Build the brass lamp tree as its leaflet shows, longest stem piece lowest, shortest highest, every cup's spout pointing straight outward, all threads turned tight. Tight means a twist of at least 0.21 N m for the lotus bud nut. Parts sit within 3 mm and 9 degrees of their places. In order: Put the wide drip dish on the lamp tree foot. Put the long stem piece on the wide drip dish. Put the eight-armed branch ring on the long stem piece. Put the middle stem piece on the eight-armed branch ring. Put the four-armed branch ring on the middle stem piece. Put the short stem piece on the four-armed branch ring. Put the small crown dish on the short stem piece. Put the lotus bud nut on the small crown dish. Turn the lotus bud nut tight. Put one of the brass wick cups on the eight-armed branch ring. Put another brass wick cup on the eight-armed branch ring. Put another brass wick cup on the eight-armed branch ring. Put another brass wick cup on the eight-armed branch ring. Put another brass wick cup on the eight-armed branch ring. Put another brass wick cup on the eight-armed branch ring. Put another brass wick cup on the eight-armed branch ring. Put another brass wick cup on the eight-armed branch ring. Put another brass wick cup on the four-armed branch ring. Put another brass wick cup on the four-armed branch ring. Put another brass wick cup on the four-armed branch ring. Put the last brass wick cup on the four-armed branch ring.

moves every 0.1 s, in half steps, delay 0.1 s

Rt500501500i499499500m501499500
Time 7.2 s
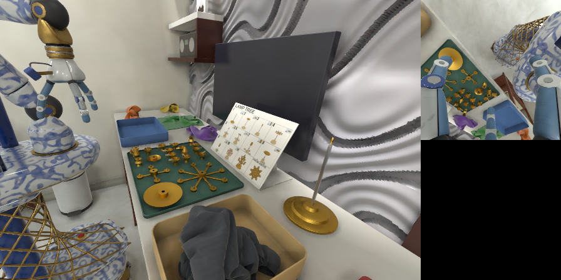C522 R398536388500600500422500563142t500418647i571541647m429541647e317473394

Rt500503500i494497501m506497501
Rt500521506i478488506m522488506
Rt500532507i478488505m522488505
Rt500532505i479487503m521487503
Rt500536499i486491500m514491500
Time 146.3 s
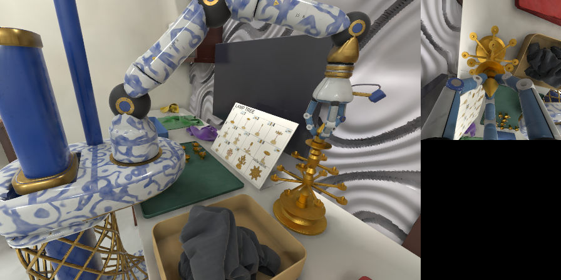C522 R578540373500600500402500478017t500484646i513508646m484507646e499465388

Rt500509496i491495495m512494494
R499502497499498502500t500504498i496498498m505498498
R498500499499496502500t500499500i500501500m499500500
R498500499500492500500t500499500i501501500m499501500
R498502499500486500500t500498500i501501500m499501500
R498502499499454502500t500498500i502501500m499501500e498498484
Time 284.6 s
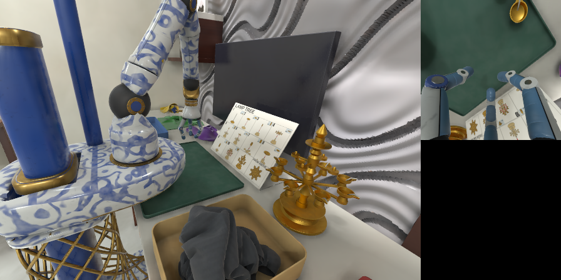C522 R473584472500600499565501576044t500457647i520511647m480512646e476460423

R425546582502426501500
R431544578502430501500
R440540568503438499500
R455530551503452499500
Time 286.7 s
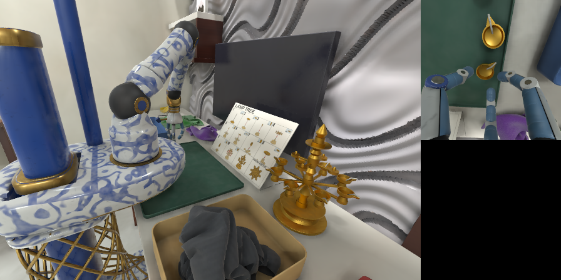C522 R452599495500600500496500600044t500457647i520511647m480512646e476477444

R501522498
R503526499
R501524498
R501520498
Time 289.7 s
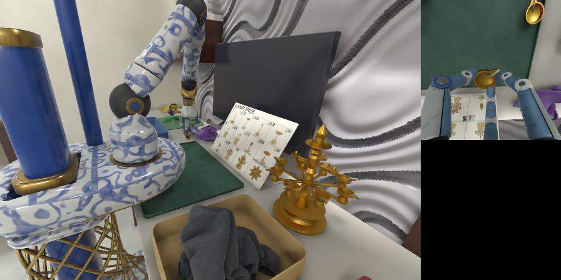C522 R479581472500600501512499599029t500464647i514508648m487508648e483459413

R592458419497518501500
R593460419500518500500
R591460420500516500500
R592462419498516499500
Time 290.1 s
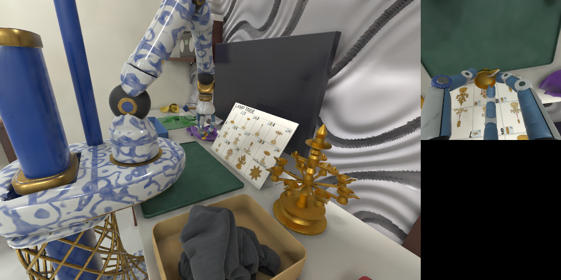C522 R499572454500600501525499597029t500464647i514508648m487508648e481453395

R592464417498516499500
R592466419498516499500
R592468417498518499500
R594468417498518499500e510506459
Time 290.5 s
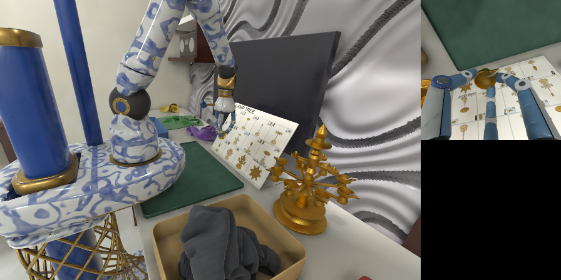C522 R519564436499600501537500593029t500464647i514508648m487508648e479451385

R592470417498516499500
R592470417498516499500
R592472419498516499500
R594474417498518499500
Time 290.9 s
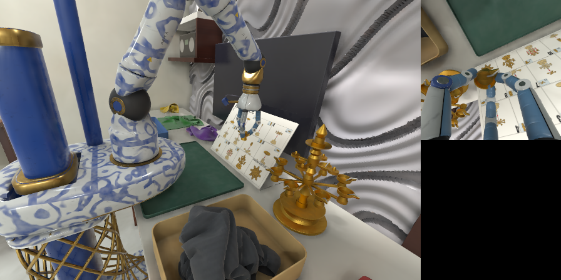C522 R540557418499600501548500587029t500464647i514508648m487508648e484454377

R595476416500518500500
R592476417500516500500
R586480421499516497500e540534471
R578486430499514497500e538536475
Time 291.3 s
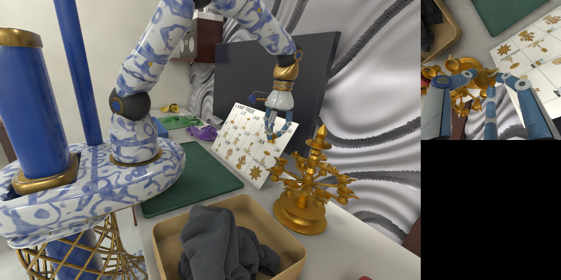C522 R561551400498600501559500581029t500464647i514508648m487508648e492461370

R558490448499510497500e530528484
R535496467499506497500e519518490
R515498485
R506498496
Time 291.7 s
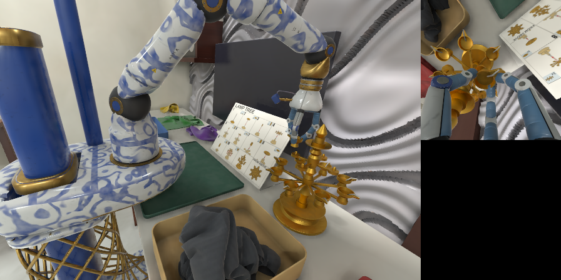C522 R572550390499600501565500576029t500464647i514508648m487508648e497466367

R502500501498500499500
R499500502
hold
hold
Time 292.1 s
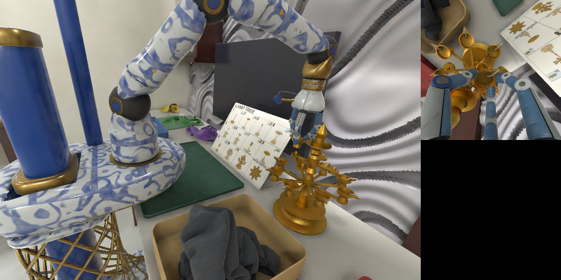C522 R572550390499600501565500576029t500464647i514508648m487508648e497466368

hold
R499500497
R497500492501498498500
R496502490502496496500
R496506490503496497500
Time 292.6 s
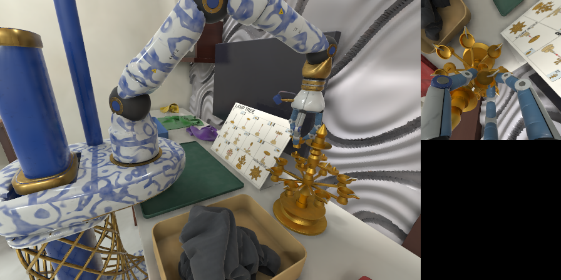C522 R572550389500600501564499577029t500464647i514508648m487508648e496465367

R497510492503496499500
R498514495
R500514500
R500514500
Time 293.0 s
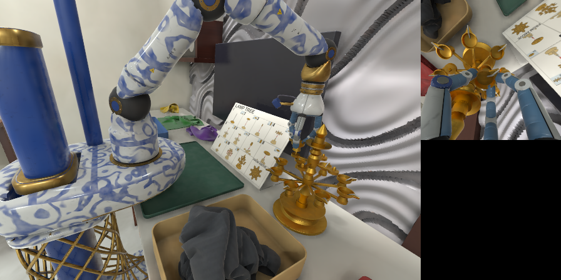C522 R571552387501600502562497578029t500464647i514508648m487508648e496465365

R500510500
R500506500
hold
hold
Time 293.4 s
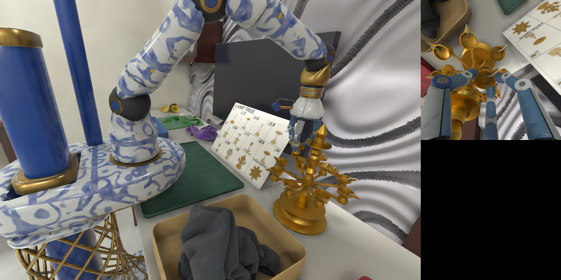C522 R572554387501600502562497578029t500464647i514508648m487508648e496466365

R498500499
hold
hold
Rt500488499i507504500m493504500
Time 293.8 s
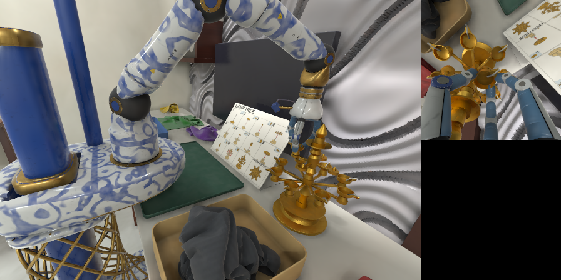C522 R571555387501600502562497578029t500464647i514508648m487508648e496466365

Rt500480498i510506500m490506500
Rt500477498i510506499m490506499
Rt500491499i506504500m494504500
Rt500506501i499500500m500500499
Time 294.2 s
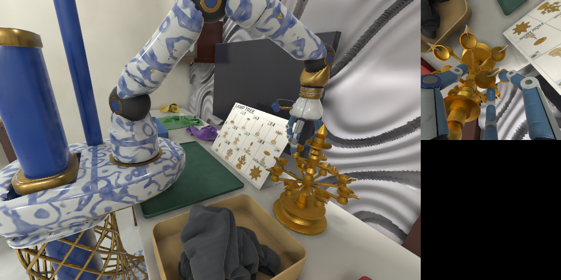C522 R571555387501600502562497578057t500444645i523513647m477513647e496466365

Rt500512502i497498500m503498500
Rt500510501
Rt500506500i498499499
Rm501499499
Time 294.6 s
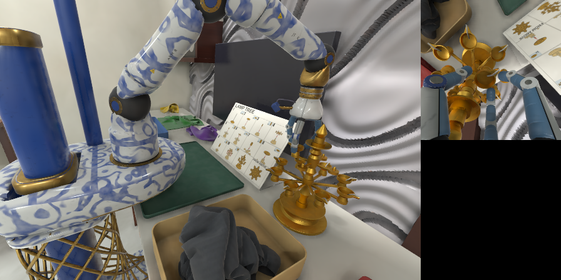C522 R571555387501600502562497578044t500456647i520512647m480512647e496466365

hold
hold
R502480501
R499460502
R489454511500496500500
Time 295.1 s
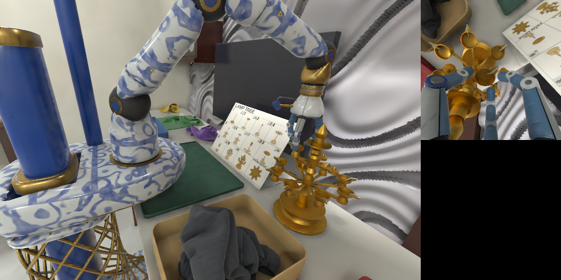C522 R571550388501600502562497578043t500457647i520512647m481511646e495465366

R477458519500490500500
R455478536500482500500
R433498553500476500500
R418514564499470502500
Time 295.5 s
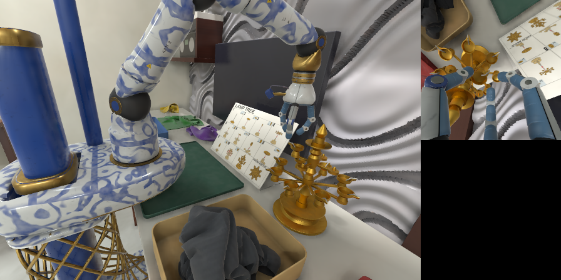C522 R562545395502600502551497586043t500457646i520512647m481511646e487458369

R408526571499466502500
R405532574499466502500e462474519
R406532572499466502500e468480519
R408534572499466502500e473484524
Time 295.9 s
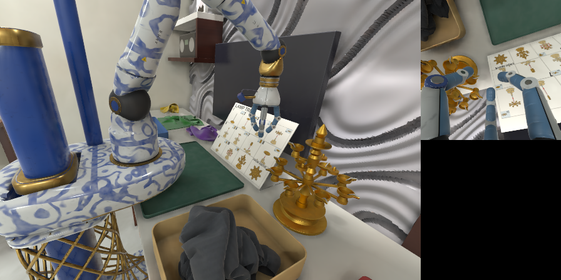C522 R539553412501600501525499597043t500457646i520512647m481511646e478452374

R407536574499464502500
R408536572499466502500
R407536570501466503500
R406536572501466503500
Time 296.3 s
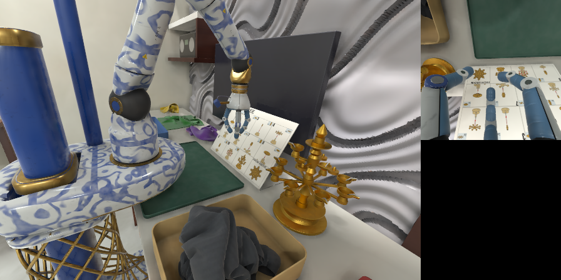C522 R520561426500600500501500600043t500457646i520512647m481511646e474449380

R408536572499466502500
R408536572500466500500
R408538572502466501500
R406538572501466503500
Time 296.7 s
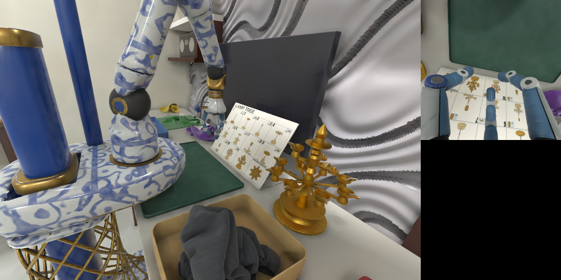C522 R500569442501600499475501597043t500457646i520512647m481511646e475450389

R406536572499466502500e532520554
R406536572500464500500
R407538570500466500500
R407538570499466502500
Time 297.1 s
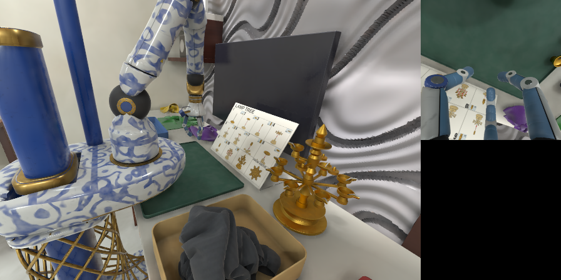C522 R479577457502600498451502587043t500457647i520512647m481511646e481454404

R407538570501466503500
R407538568502466501500
R406540567502466501500
R404542565502466501500
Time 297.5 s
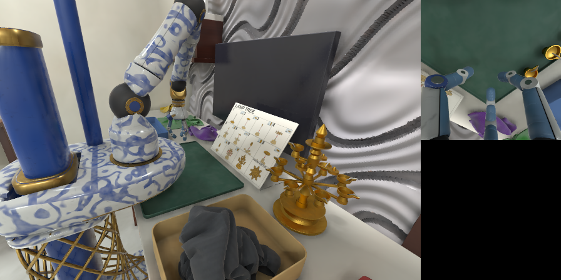C522 R458586473501600498430502571043t500457646i520512647m481511646e481463425

R406542561504468502500e480552587
R413542555504470502500
R424538549504472502500
R444528537502480501500
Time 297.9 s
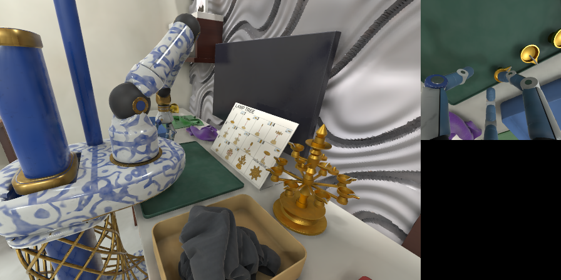C522 R437596486501600499414501551043t500457647i520512647m481511646e475474443

R465518522502488501500
R485510511
R497502503501498503500
R500498500
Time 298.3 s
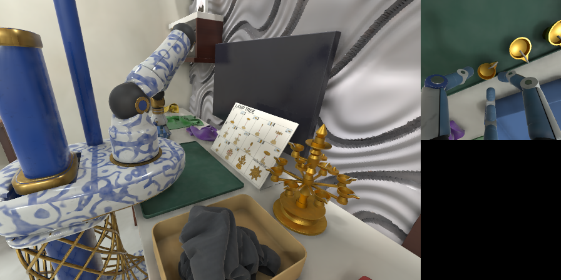C522 R433598488500600500412500547043t500457647i520512647m481511646e473478447

hold
hold
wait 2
R501506498
R499514497
